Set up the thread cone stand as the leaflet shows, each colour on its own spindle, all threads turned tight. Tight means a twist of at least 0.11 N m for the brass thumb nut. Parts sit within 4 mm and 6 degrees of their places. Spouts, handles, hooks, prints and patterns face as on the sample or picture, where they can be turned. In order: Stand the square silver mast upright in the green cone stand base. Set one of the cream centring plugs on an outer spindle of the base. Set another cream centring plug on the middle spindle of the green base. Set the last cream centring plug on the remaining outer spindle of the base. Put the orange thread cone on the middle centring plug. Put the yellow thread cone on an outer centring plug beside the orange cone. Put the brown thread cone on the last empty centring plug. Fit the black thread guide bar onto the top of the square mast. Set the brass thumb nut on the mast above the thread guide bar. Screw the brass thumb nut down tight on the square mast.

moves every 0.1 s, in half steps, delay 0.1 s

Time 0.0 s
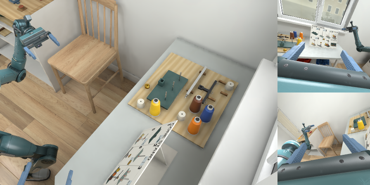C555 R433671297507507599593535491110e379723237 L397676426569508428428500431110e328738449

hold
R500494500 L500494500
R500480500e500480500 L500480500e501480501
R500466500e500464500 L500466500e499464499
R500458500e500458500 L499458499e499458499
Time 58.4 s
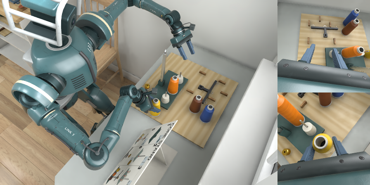C555 R521739394561577517526501403051e460697314 L566716454544575450426499433052e486675532

hold
R500500500500500500497
hold
R500500500500500500497
R500500500500500500497
R500500500500500500497
R500500500500500500497
hold
R500498500500500500497
R500488500
R501472501
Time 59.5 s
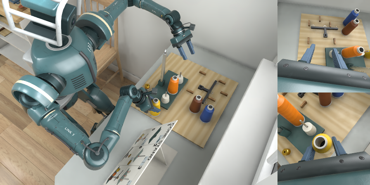C555 R521738394561577517526501403048e460696314 L566716454544575450426499433052e486675532

R503446506500498500500e511464500
R509422511
R521408525500492500500
R531410540500488500500
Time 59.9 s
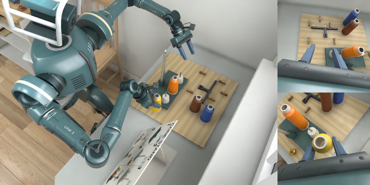C555 R523725395561577517527500404048e464687316 L566715454544575450426499433052e486675532

R544430555500484500500
R552456562500480500500
R543484551501484499500
R527500533501490499500
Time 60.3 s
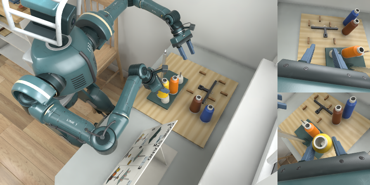C555 R533712407558578525539500408048e471681326 L566716454544575450426499433052e486675532

R512506517
hold
hold
hold
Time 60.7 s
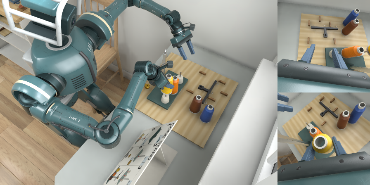C555 R535713410557577527542501409048e472682328 L566716454544575450426499433052e486675532

hold
R501506499
R501514499
R501528499
R500540497
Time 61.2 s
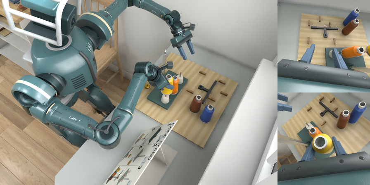C555 R536715410557577527542501409048e472684328 L566716454544575450426499433052e486675532

R500550497
R500552500500498500500
R500552500
R501546499
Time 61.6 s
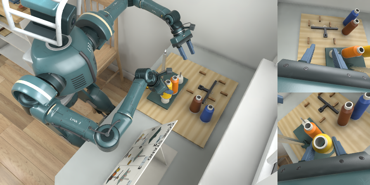C555 R536726410557577528543501410048e470690327 L566716454544575450426499433052e486675532

R500538497
R500528500e499508501
R500518500
R499510501
